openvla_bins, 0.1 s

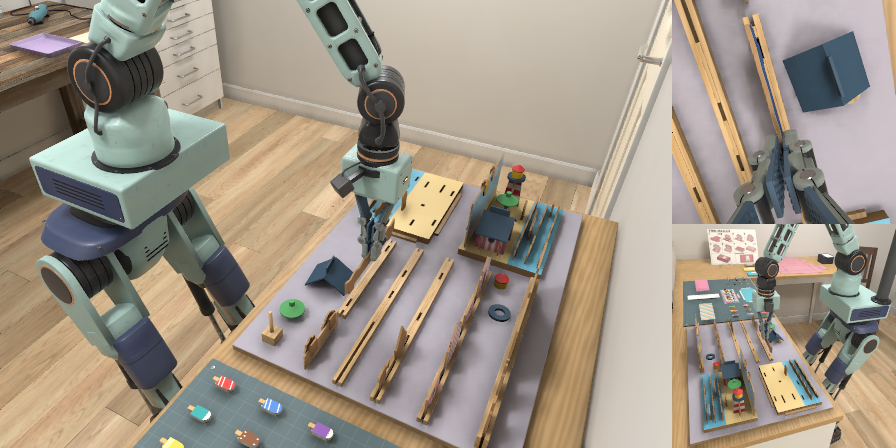R 62 41 917, -1 80 60, -89 -29 37, 2. Base. Camera 662, 1 -80 -60

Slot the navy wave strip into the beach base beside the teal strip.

132 115 133 128 128 128 0 128 128 128
